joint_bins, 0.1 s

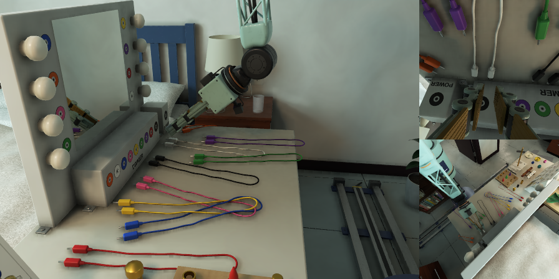R joints 7 67 121 1 -58 0, 876 -113 73, 76 -11 -64, 15 99 0, 21. Torso joints 327. Camera 585 869 479, 17 -90 -41, -98 -17 -2

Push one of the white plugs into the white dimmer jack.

128 131 125 128 128 128 30 128
